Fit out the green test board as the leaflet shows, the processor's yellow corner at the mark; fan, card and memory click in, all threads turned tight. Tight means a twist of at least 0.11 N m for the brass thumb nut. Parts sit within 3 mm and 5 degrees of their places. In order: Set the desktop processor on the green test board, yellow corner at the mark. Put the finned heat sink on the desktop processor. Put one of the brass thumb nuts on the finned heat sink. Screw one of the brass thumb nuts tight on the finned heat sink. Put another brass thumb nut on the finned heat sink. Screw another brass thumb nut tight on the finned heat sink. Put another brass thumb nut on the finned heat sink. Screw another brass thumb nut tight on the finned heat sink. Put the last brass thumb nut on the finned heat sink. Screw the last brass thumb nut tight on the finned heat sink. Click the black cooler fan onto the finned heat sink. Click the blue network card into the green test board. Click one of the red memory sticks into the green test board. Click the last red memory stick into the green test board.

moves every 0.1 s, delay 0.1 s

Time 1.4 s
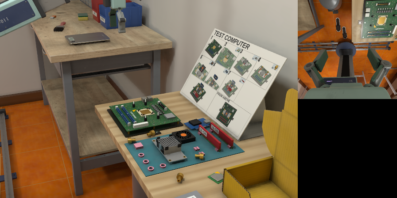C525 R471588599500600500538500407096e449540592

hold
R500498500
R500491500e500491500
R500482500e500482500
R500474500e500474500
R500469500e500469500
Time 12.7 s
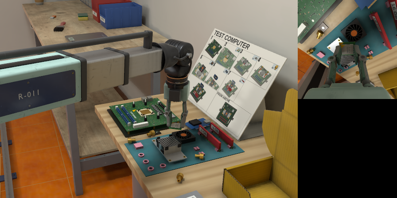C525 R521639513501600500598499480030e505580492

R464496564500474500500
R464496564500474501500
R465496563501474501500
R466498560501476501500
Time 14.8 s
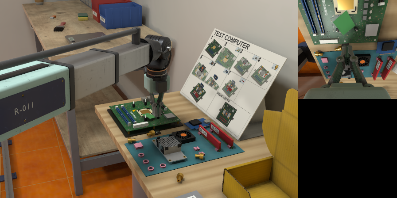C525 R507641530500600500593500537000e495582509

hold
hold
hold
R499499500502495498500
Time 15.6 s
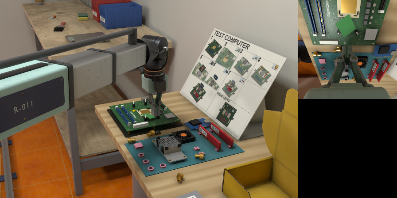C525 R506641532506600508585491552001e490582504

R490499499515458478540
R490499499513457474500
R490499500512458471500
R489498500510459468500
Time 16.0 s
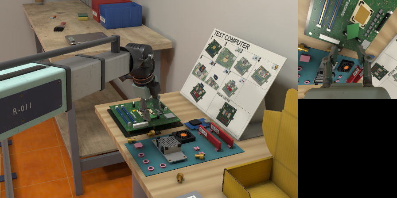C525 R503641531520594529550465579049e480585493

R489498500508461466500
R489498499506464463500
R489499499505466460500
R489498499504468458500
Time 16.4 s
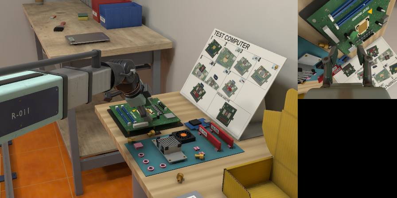C525 R499640531538575554482449584049e466594477

R489498499502471458500
R491499499501478464500
R493501500500485472500
R495502501500489477500
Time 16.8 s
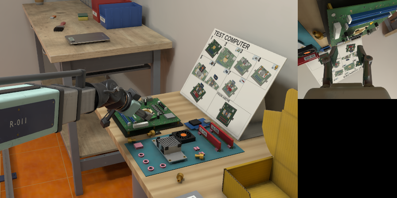C525 R495640531548552570435468569049e458604469

R496503502500491480500
R499508504500492482500
R501512507500494486500
R503514508500496491500
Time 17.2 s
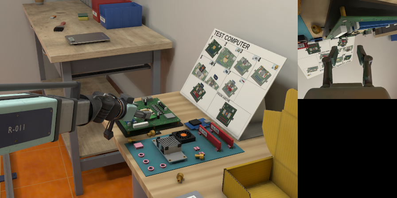C525 R494641532551541575423484562049e456609467

R504511507
R503507504
hold
hold
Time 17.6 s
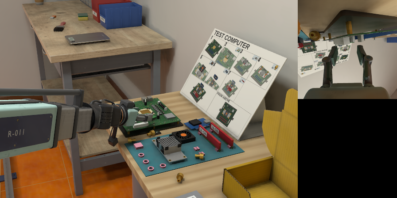C525 R495645534552537577420490559049e457615469

hold
R501500501
R501501502
R503503504501501499500
R504505506502501498500
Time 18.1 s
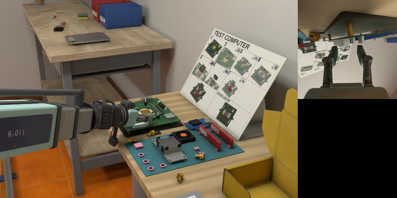C525 R495646535552537577420490559049e457615470

R505505508503501498500
R505505508503500498500
R504505507
R504504506502500499500
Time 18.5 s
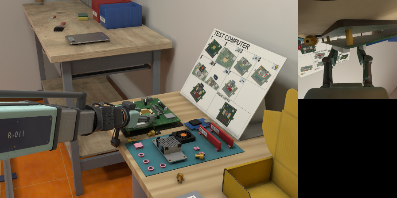C525 R497647537553534577420490559049e458618472

R503503504
R502502503
hold
hold
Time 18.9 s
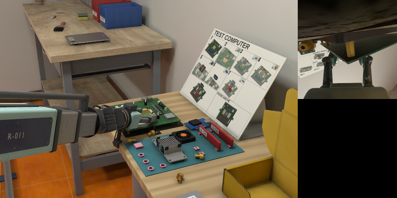C525 R498648539554532578420490559049e459620473

R500500500500500500460
R500499500500500500460
R500500500500500500460
R500500500500500500461
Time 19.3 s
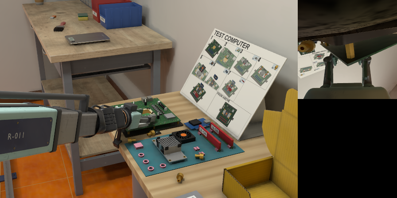C525 R498648539554532578420490559039e459620473

hold
hold
R500498500
R500496500
R501492500
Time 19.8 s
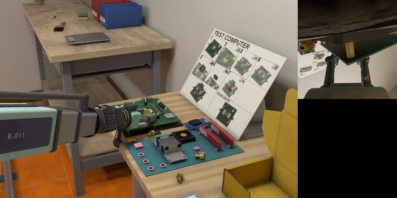C525 R498648539554532578420490559039e459620473

R500487501
R499482501501501500500
R496478503503503502500
R491479506508507506500
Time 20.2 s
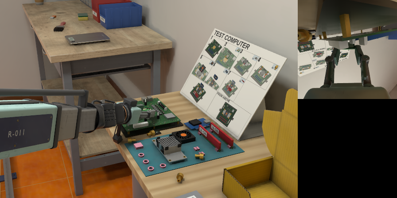C525 R498642539554532578421488560039e458615473

R484483509513512510500
R478490513521517516500
R474494515527520521500
R473498517533521525500
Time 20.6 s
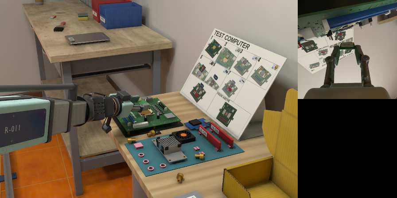C525 R492638542562526574434467567039e452613477

R472499517537521527500
R472501517541521528500
R472503517543520528500
R472504517544519527500
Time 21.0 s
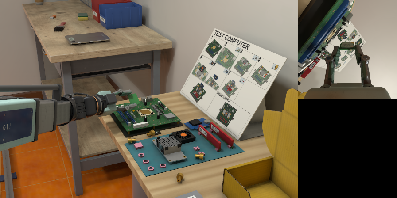C525 R482638548573516566469421554039e438618487

R471505518545517525500
R471506518547516524500
R471507519548514522500
R471508520549513521500
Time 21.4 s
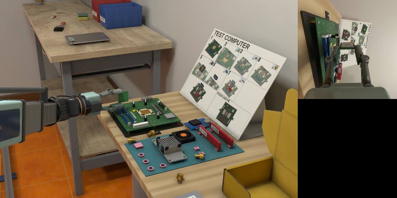C525 R472639555583506556505400504039e425625499

R471509520550511519500
R472510520550509519500
R473510520551507518500
R475508519550505519500
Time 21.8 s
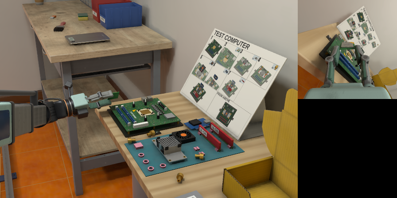C525 R461643563590495543525425439039e410636515

R479507517550502519500
R484506512547499518500
R488507507543498517500
R488510504532498513500
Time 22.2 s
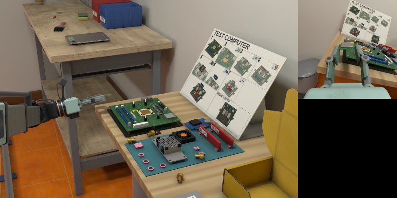C525 R455645567592492538535472411039e404639522

R485515502521498509500
R484519501511499505500
R485522500
R490522500
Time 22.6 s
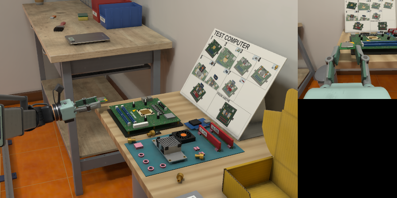C525 R449652568592492538538500408039e399646524

R494520500
R498514500
R499510500
R500505500
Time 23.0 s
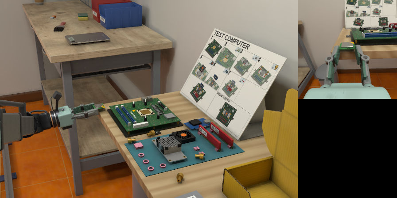C525 R447657568592492538538500407039e397650524

hold
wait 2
R500502500
R501503500
R501505501501500500500
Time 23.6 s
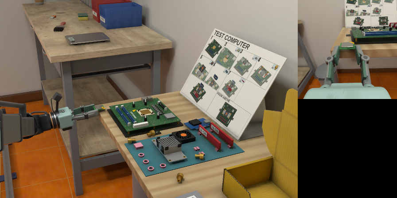C525 R447659568592492538538500407039e397652524

R501505501
R500505501
R500504500
hold
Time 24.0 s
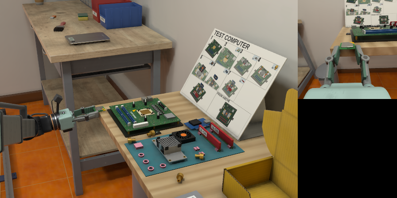C525 R448660568592492538538500407039e398653525

R500501500500500500510
hold
hold
hold
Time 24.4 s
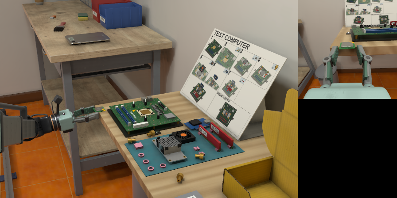C525 R448661568592491538538500408049e398654525

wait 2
R499499500
R499497499
R499492499
R499487499500500501500
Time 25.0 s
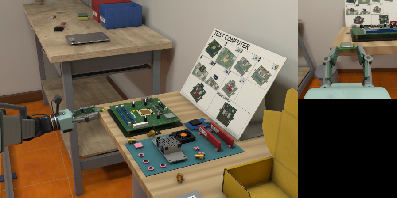C525 R447660568592492538538500408049e397653525

R499483500498500504500
R499481500496500508500
R501482500493500516500
R502483500491500523500
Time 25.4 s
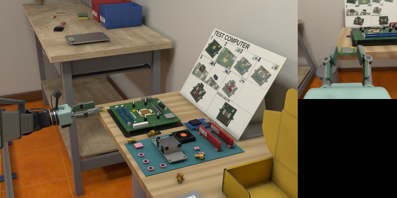C525 R447655568592496538538500407049e397646524

R503487501489500529500
R503489501487500532500
R503491502486500533500
R504492502486499533500
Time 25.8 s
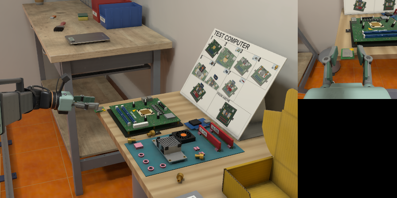C525 R448649568587536535537500407049e402618525

R504494502486500534500
R504495502487500534489
R504497502487500534500
R505498502487500534500
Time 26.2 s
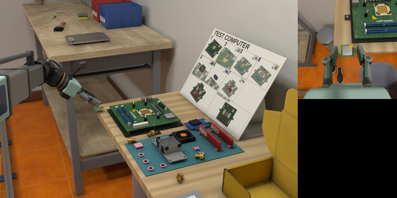C525 R450647569568568527537500407048e412603529

R505500503486500534500
R505502503486500534500
R505504502486500533500
R505504502488500530500
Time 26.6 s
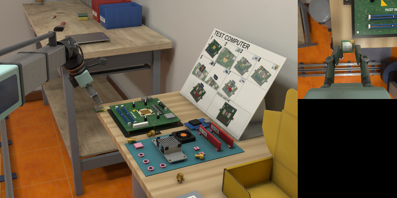C525 R451647570534593514537500407038e430591537

R505503501490500524500
R503502501493500517500
R502501500496500510500
R501501500
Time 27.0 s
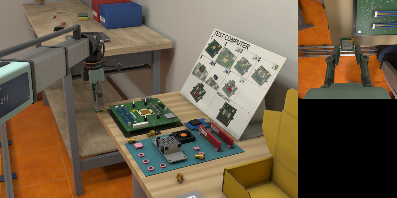C525 R453648570502600501538500407038e448588546

hold
hold
hold
R500504500
R500508501500499499500
